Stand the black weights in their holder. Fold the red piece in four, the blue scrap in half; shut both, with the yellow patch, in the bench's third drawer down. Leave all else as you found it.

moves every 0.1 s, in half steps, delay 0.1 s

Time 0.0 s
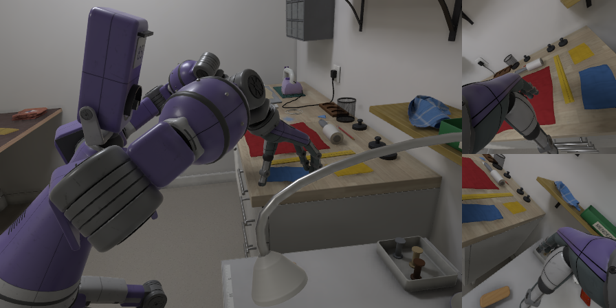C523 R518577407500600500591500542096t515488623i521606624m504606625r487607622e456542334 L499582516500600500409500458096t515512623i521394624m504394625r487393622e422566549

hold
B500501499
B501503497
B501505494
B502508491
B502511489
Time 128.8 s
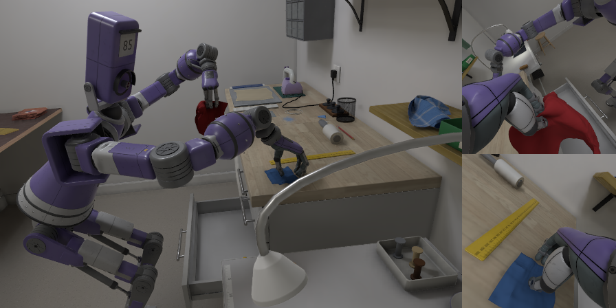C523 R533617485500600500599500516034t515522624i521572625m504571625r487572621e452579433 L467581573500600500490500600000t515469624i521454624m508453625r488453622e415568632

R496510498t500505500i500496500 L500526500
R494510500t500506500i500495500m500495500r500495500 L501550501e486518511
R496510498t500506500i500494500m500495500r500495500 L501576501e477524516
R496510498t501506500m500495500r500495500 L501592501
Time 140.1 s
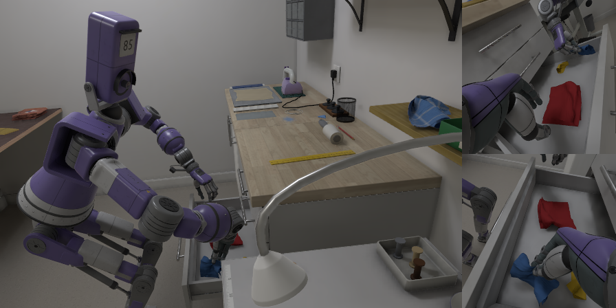C523 R463703485460587473510534593000t514543625i522553626m502550626r487547622e440615428 L452687570516598487427520565042t515482624i521425625m504424625r488425621e384607639

R500500500
hold
hold
hold
R500508508497498491500
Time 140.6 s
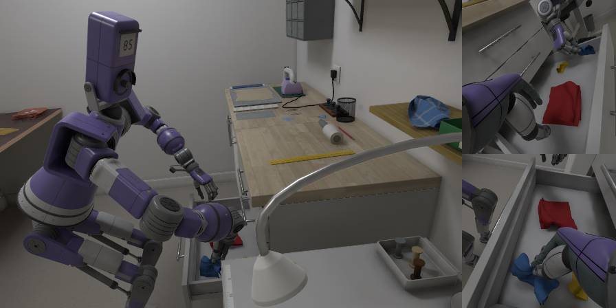C523 R463703485459587473510534593000t514543625i522553626m502550626r487547622e440615429 L452687570516598487427520565042t515482624i521425625m504424625r488425621e384607639

R501516518495494480500e508494506
R501522527492490474500
R502526531491488473500
R500530535491488476500
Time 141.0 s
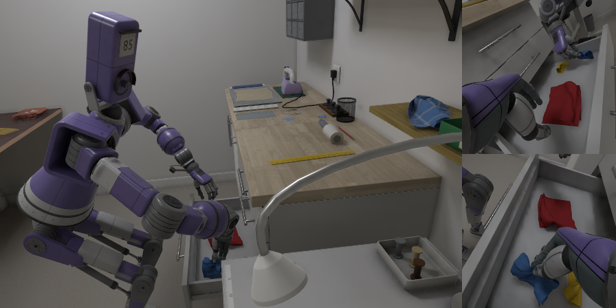C523 R464707489474590467510537592000t514543625i522553626m502550626r487547622e442615430 L452687570516598487427520565042t515482624i521425625m504424625r488425621e384607639

R500532541491488478500
R500530541489490483500
R500526541489492488500
R499522542489494491500
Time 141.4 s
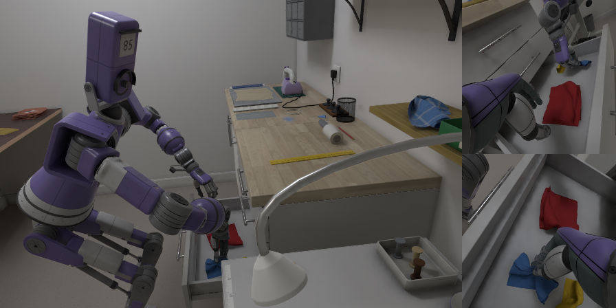C523 R465713497490590458509543590000t514543624i522553626m502550626r487547622e444618438 L452687570516598487427520565042t515482624i521425625m504424625r488425621e384607639

R500520541490494493500
R500518535490494495500
R501514530492496497500
R499506517
